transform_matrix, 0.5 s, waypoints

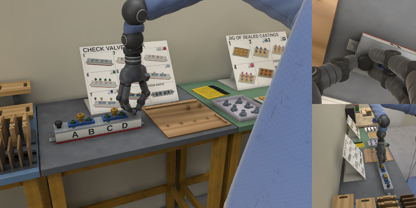R 708 -72 79, 1 0 -100, 11 99 0, 14, tips 0 -20 177, 15 17 178, -15 17 178. Camera -52 579 520, 65 -65 -39, -71 -70 0
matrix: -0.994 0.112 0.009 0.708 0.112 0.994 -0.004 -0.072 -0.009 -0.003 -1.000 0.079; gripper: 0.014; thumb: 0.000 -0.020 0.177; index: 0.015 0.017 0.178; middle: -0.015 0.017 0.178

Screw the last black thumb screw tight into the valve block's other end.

matrix: -0.465 0.885 0.006 0.704 0.885 0.465 -0.003 -0.069 -0.006 0.003 -1.000 0.078; gripper: 0.001; thumb: 0.000 -0.016 0.175; index: 0.015 0.015 0.177; middle: -0.015 0.015 0.177
